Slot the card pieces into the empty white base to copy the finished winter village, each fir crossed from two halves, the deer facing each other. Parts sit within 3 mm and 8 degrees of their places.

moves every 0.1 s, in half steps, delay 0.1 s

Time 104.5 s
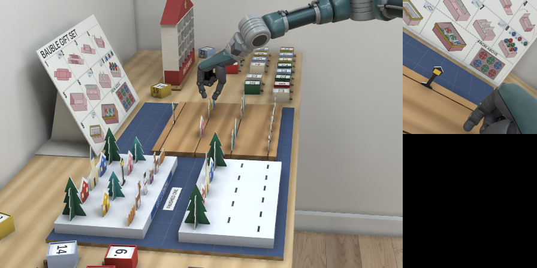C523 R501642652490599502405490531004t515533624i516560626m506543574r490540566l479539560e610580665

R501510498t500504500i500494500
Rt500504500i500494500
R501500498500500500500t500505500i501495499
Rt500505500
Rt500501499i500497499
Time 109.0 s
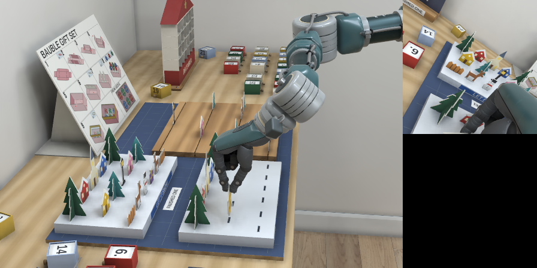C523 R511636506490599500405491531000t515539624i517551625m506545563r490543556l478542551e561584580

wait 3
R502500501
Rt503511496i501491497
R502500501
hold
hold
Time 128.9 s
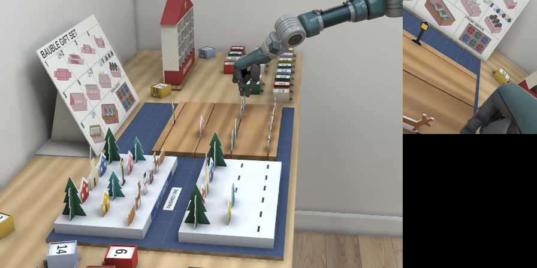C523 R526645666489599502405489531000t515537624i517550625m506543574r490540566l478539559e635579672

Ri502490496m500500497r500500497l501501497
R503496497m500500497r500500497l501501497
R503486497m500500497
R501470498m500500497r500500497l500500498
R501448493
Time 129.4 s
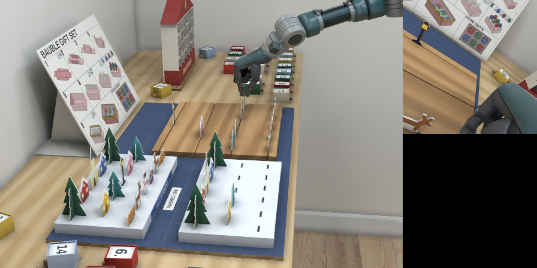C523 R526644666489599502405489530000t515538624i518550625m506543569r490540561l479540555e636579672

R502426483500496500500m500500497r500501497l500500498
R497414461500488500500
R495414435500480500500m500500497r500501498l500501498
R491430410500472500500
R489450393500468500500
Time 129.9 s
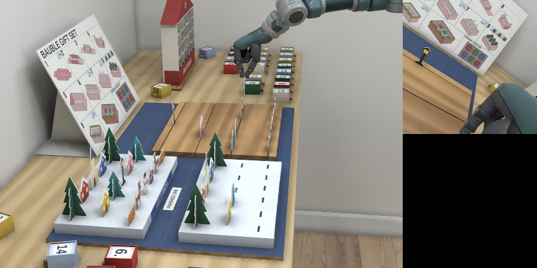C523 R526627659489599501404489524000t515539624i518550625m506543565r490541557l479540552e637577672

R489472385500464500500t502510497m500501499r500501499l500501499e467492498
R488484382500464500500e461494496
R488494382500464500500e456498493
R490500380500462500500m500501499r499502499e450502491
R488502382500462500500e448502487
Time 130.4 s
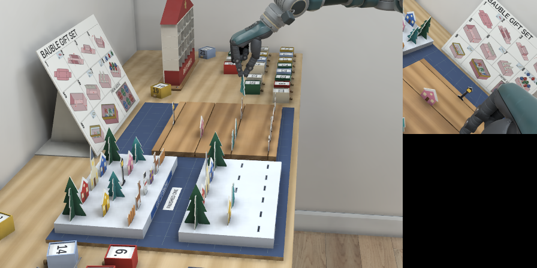C523 R523620631489599498401489494000t515539624i518550625m506544563r490542556l478541551e628576671

R490502380500462500500e442500484
R490504380500464500500e438500481
R487502380499464502500e433500477
R487502380499462502500
R488502382500462500500
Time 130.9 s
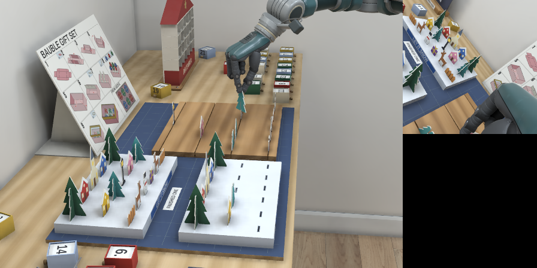C523 R520621602490599495408489463000t515539624i518550625m506545562r489543555l478542550e612576666

R490504380500464500500
R490504380500464500500e426504454
R488504382499462502500t503510497e428500451
R488502382499462502500
R488502382500464500500
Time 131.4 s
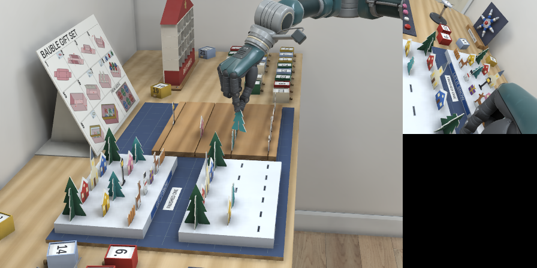C523 R518622572492599492425489435000t515539624i518550625m506545562r489543555l478542550e594576655

R490502380500464500500
R490504380500462503500
R488506382500462503500e436510418
R489506385500464500500
R489508390500468500500
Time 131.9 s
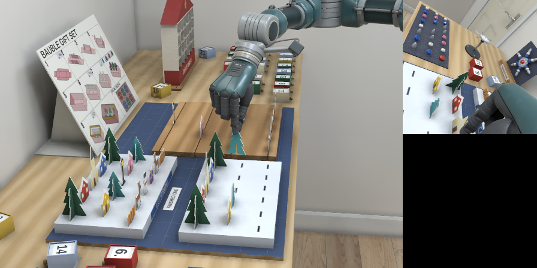C523 R515623542494599490449488415000t516538624i518550625m506545562r489543555l478542550e576579637

R493514407499472502500
R495518435499480502500
R499516465500488500500
R500508484
Ri501491497
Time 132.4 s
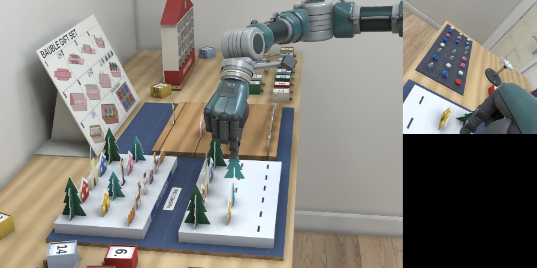C523 R513626523497599489469488406000t516538624i518550625m506545562r489543555l478542550e567583620

hold
hold
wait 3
R501500498
hold
hold
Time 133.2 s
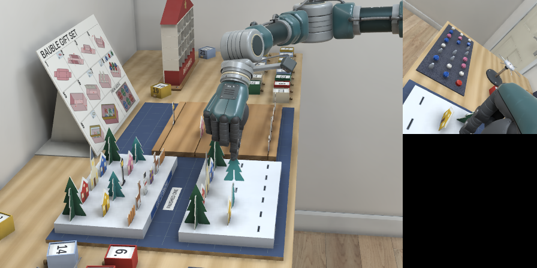C523 R513627522497599489469488406000t516539624i518550625m506545562r489543555l478542550e567583619

R500506497502504501500
R497514497506508502500
R500522497
R503524497t503510496
R504526498501496498500
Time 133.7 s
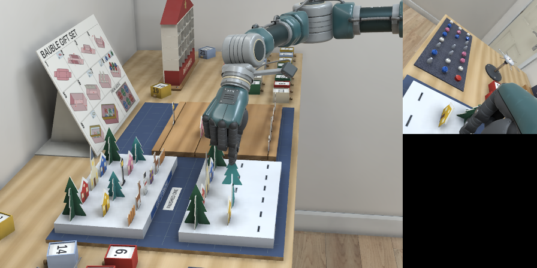C523 R512630522496600491466490407000t516539624i518550625m506545562r489543555l478542550e567583618

R501520498500494500500e498510493
R500512497
hold
hold
hold
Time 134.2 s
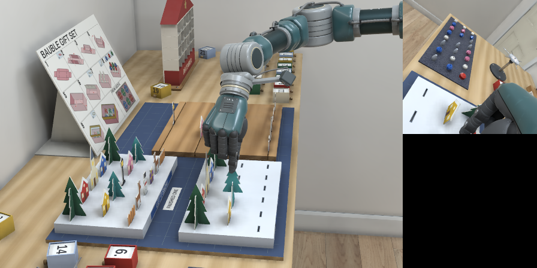C523 R512633522496600491468490406000t517539624i518550625m506545562r489543556l478542550e567585618

R503502497499496502500
R501506496499494502500
R501512496499496502500
R503516497
R504524498
R503528500
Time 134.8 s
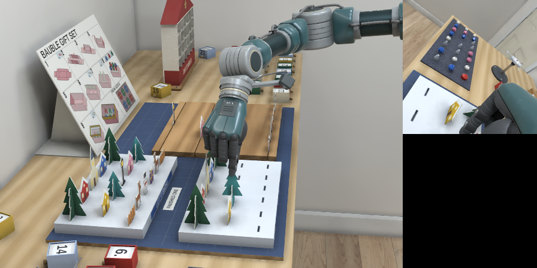C523 R512636522495599490471489405000t517539624i518550625m506545562r489543555l478542550e567587618

R501524498
R500516497
R503508497
hold
hold
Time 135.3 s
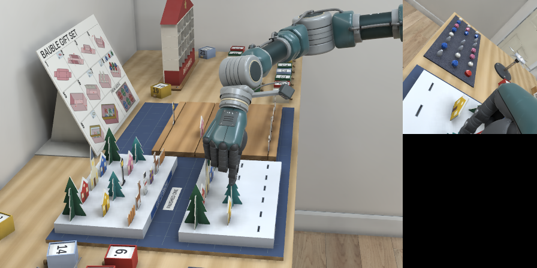C523 R512640522495599490471489405000t517539624i518550625m506545562r489543555l478542550e567590617

hold
R501502498t501505499i500495499
R501500498t500499500i500501500
hold
Rt500499500i500502501
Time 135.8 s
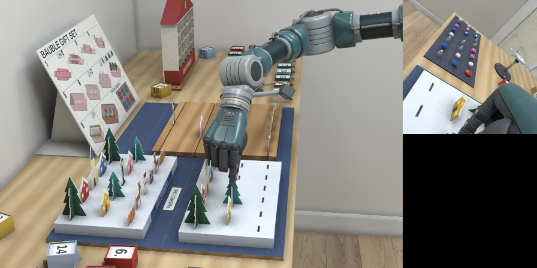C523 R512640522495599490471489405000t516538624i518550625m506545562r489543556l478542550e567590617

Rt501499500i500504501
Rt501498500i500505501
Rt500492500i499512500m500499504r500498504l500499503
Rt499490500i498512500m500498507
Rt498493500i497509499m500499508r500498507l501498506
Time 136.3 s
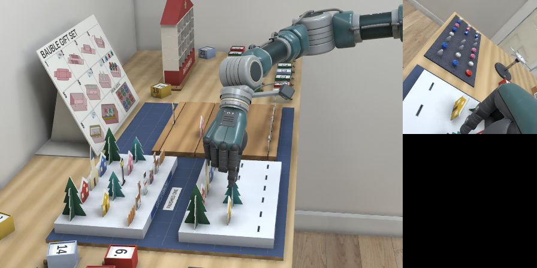C523 R512640522495599490471489405002t517533624i518556626m506545563r489543556l478541551e567590617

Rt499498500m500500506r500500504l501499503
R503490497t499502500m500500505r500500504
R503474497t500503500m500500502l500500502
R499456510500504500500i500499500m500500502r500500502
R492444530500512500500t500501500r500500502e506466526
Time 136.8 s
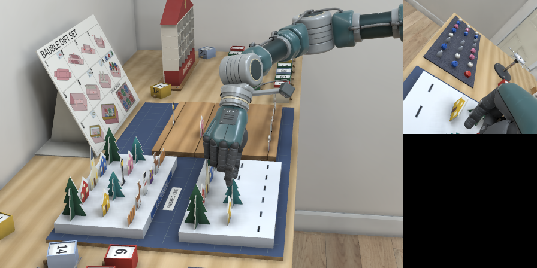C523 R512639522495599490471489405011t515528624i515565625m507543573r490541564l478539556e567589618

R485448561500524500500l501500502e513462543
R477462585500534500500r500499501e524468558
R473478601500540500500e532478564
R471488607500542500500e534484561
R471494607500542500500e534484556
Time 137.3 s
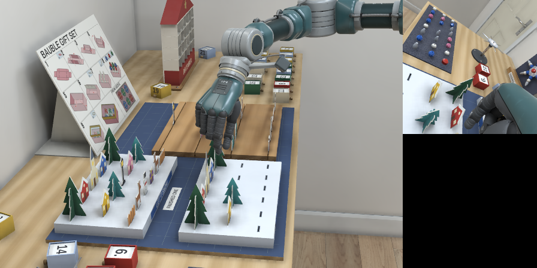C523 R507628538493599491451489414009t515529624i515564625m507543574r490540566l479539559e572581629

R470498606500544500500
R471502604500544500500
R471502607500542500500
R471502607500542500500
R471502607500542500500e528492532
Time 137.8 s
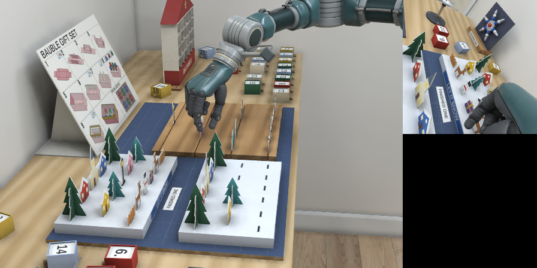C523 R499628565491599493423489437009t515529624i515564625m507543574r490540566l479539559e581579643

R470502606500544500500
R471500607500544500500
R472500606500544500500
R471502607500542500500
R470502606500542500500
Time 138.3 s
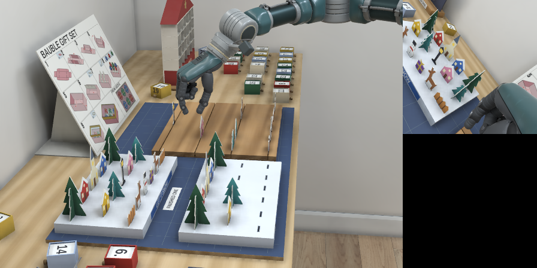C523 R491629593490599496405489470009t515529624i515564625m507543574r490540566l479539559e587578650

R470502606500542500500e506496505
R472504606500544500500
R471506607502544501500
R472512603502542501500
R473514596502538501500
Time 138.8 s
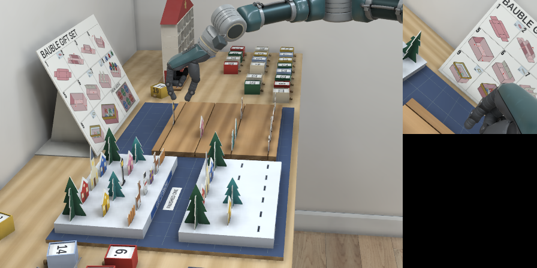C523 R482630620489599499401489507009t515529624i515564625m507543574r490540566l479539559e589578651

R480520575500532500500
R485522551502522501500e489508488
R493520526502512501500e488506490
R498510511
hold
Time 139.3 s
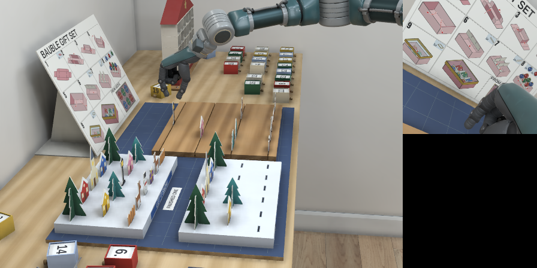C523 R476635637489599502405489530009t515529624i515564625m507543574r490540566l479539559e587580649

hold
hold
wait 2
R504496495
hold
R503496497
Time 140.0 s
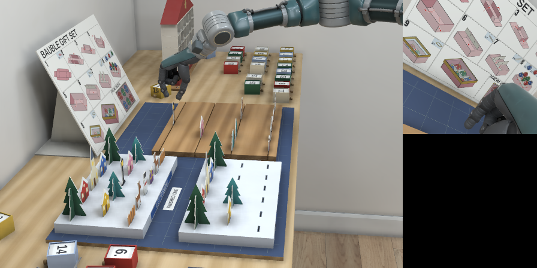C523 R477636638489599502405489531009t515529624i515564625m507543574r490540566l479539559e587580649

hold
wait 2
R501514498t500505500i500496500
R501530498
R501536498i500495500
R501526498t500504500i501495500
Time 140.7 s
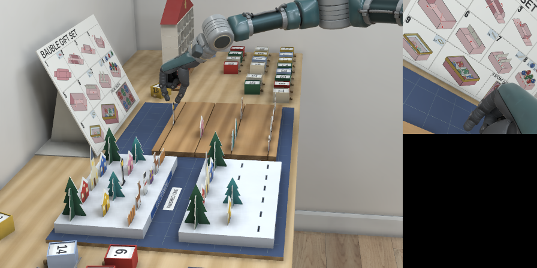C523 R476639638489599502405489531004t515533624i516561625m507543574r490540566l479539559e587581649

R504512498t500504500i501495500
R503504497t500504500i501495500
Rt499504500i500495500
Rt499504500i500495500
Rt500505500
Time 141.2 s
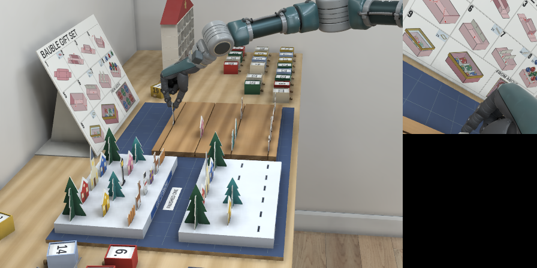C523 R476642638489599502405489531000t515539625i516554626m507543574r490540566l479539559e586583648

Rt501503499i501496499
Rt501506497i501492497m500500498r500500498l500500499
Rt501509496i502489495m500500497r500500497l501500497
Rt501510496i502490496m500500497
R504500498t501511497m500500497r500500497l501501497
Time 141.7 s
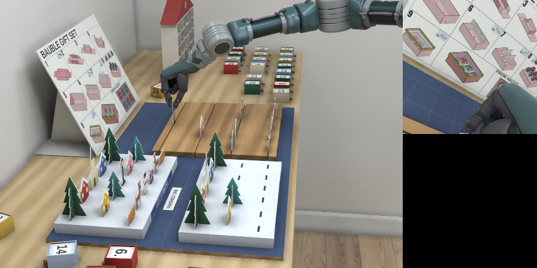C523 R476642638489599502405489531000t515540624i517552625m507543571r490540564l479539557e586583648

Rm500500497r500500497
Rm500500497l500500498
R501498498i501489496m500500497r500501497l500500498
hold
Rm500500497r500501497l500501498
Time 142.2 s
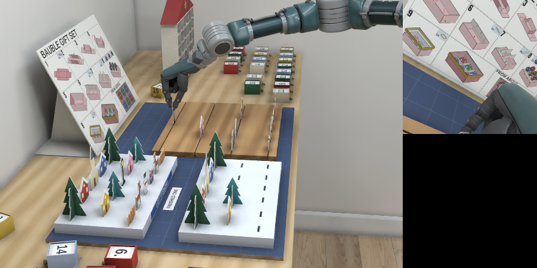C523 R476642638489599502405489531000t515541624i516553626m507544567r490541560l479540554e587583648

R503490497
R503474497
R509456481m500501498r500501498l500501498
R518448455
R527448428498500499500e503472505
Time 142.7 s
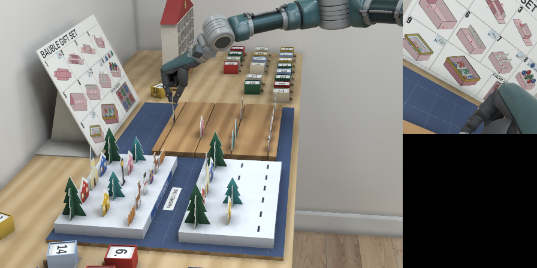C523 R477637636489599502405489531000t515540624i516552626m507544564r490542557l478541551e587582649

R535454411e499472502
R538460401
R539466394500500500500
R540468392
R540470392
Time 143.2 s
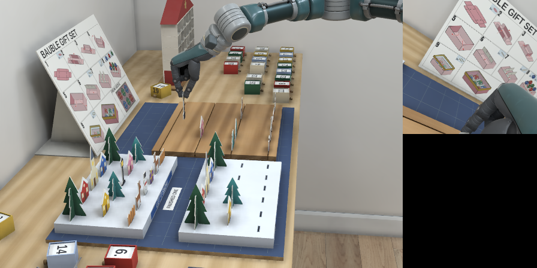C523 R486626613489599502406489531000t515540624i516552626m507545563r490542556l478542551e587576650

R539470394e477484478
R537470392e474482472
R540470392e469480465
R542474393e467486461
R539468394e467480458
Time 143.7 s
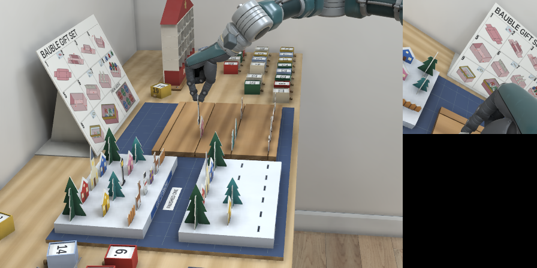C523 R496619587489599502406489531000t515540624i516552626m507545563r490542556l478542551e582572644

R539472394
R539474394500500500500t503510496r500501500
R540476392
R540486392e462488433
R539498391e464490429
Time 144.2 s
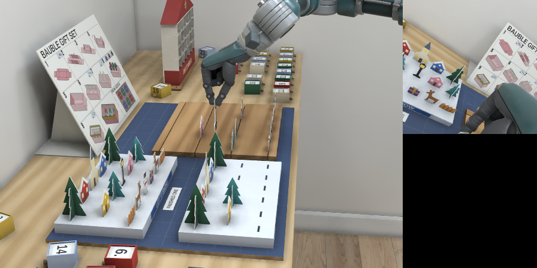C523 R506613561489599501406489531000t515540624i516552626m507545563r490543556l478542551e573568631

R538522398
R536548407
R529572427
R519586450e484544460
R509582474
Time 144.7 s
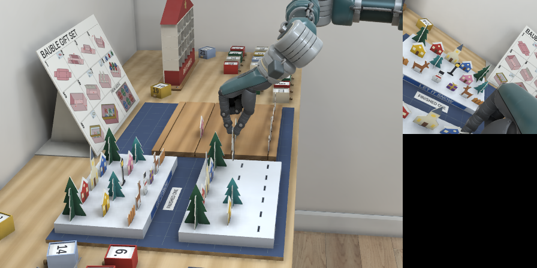C523 R515623539489599501406489531000t516540624i516552626m507545563r490543556l478542551e565571614

R505566488
R504540495
R503518497
hold
R501500498
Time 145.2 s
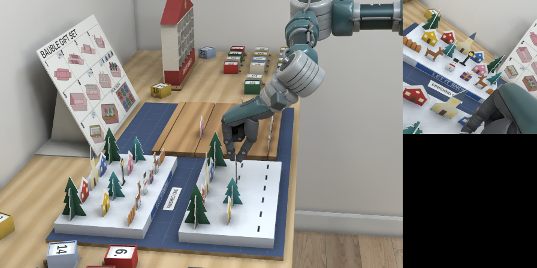C523 R515635537489599501406489531000t516540624i516552626m507545563r490543556l478542551e564579610

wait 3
R503504497503496503500
R504510495506492502500t501510497
R504512495504492501500
R503510497
R501510498
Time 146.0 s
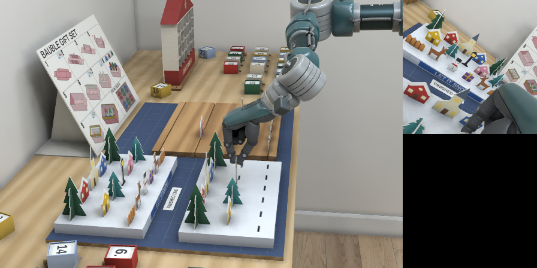C523 R516637537488599503404488527000t515540624i516552625m507545563r490543556l478542551e564579610

R501512498
R501514498
R501512498
R503508497
hold
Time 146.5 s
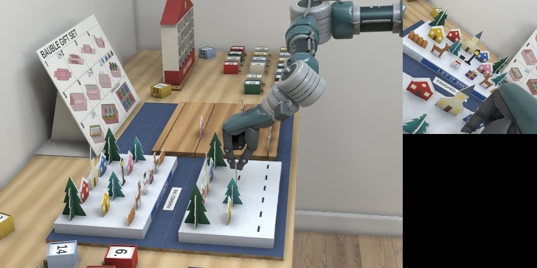C523 R516640537488599503404488527000t515540624i516552626m507545563r490543556l478542551e564581610

hold
hold
Rt501505498i501495498
R501498498t500501500i500499500
Rt500499500i500501500
Rt500498500i500501500
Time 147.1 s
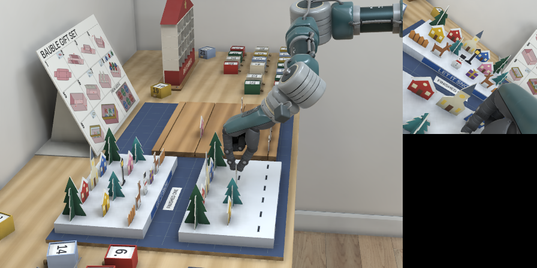C523 R516640537488599503404488527000t515540624i516553626m507545563r490543556l478542551e564581610

Rt500498500i500502500
Rt500497500i499503500
Rt500492500i499509500m500500503r500500503l500499503
Ri499509500m500499504r500499504
R501492498m500499508r500498507l501498506
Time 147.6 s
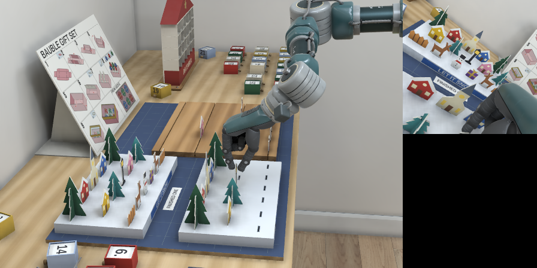C523 R516640537488599503404488527001t515535624i516557626m507545564r490543557l478541551e564581610

R501478498l501499503e498482499
R500460506m500501504r500500503
R497446521m500500502r500500502l500500502
R491446550m499500502r500500502
R485460579500502500500
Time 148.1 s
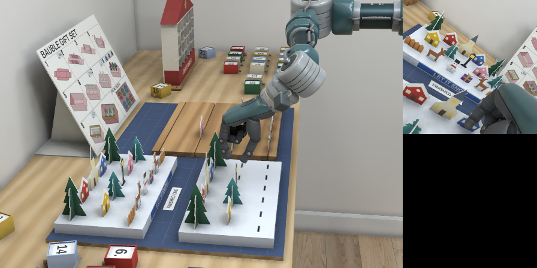C523 R515634538488599503404488527009t515530624i515564626m507544572r490541563l479540556e564577612

R480478599m500500502r500500502l500500502e534486583
R478490605r500499501e540490582
R477498607500502500500m500500501e544492580
R478506605e545502573
R478504605e548504570
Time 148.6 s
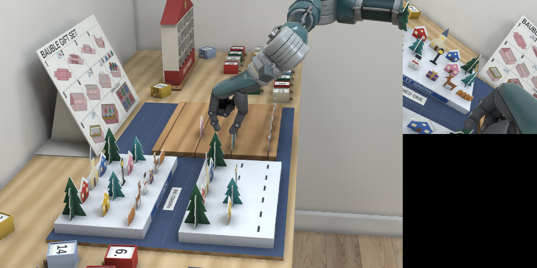C523 R510629562488599503405488528009t515530624i515564626m506543574r490540566l478540559e572574631

R478510605500502500500e550506567
R478510605e548508557
R478508605e546506550
R478510605500502500500e548508549
R478510605e543508542
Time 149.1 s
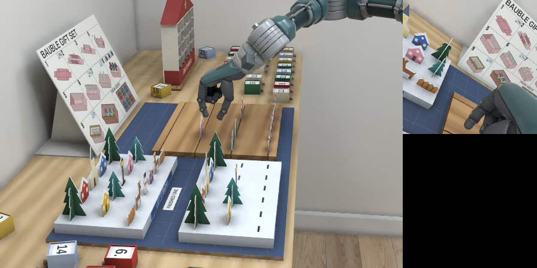C523 R503631589489599503405488529009t515530624i515564626m506543574r490540566l478540559e584575647

R479516601499502502500e538508535
R480520594499502502500e532506527
R484522576
R491526553
R496524529
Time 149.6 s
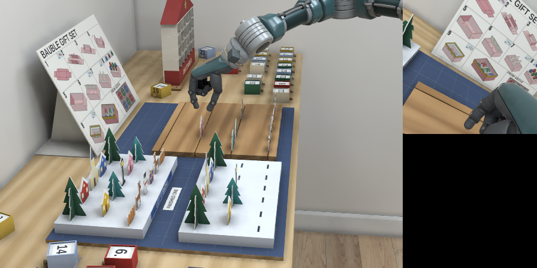C523 R497635613488599502405488530009t515530624i515564626m506543574r490540566l478540559e593576655

hold
R500502500
hold
hold
R501514496500502497500t500505500i500493500
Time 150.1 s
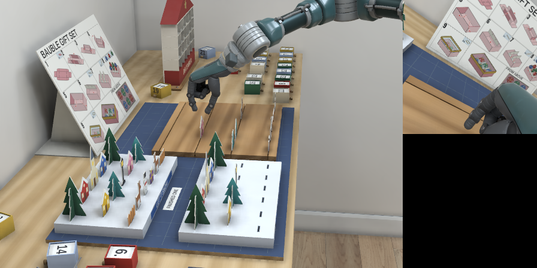C523 R496638617488599502405488530009t515530624i515564626m506543574r490540566l478540559e595578656

R501528496
R501532496t500505500i501493500
R501522498t500505500i501493499
R501510498t500505500i501493499
Rt500505500
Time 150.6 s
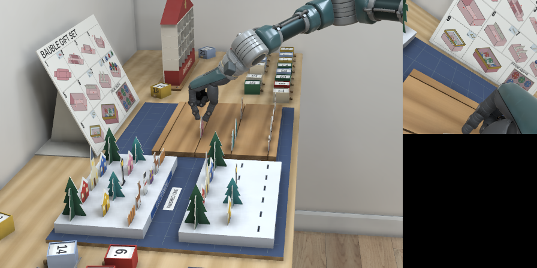C523 R496644617490599502406489531000t515536625i516554626m506543574r490540566l478540559e593580655

R503500497t500505500
Rt501503499i501497499
Rt501507497i501492497m500500498r500501498l501500498
Rt502509496i502490496m500500497r500500497
Rt501510496m500500497l501500497
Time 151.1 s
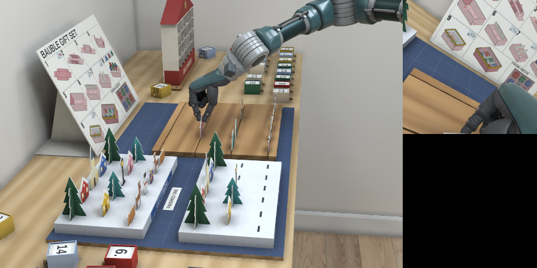C523 R496644617489599502406489531000t515539624i517552625m506544573r490540565l479540558e593580655

Rm500500497r500500497
Ri501491497m500500497r500500497l500500498
R501488498m500500497r500500497l500500498
R503474497m500500497r500500497l500500498
R506460484
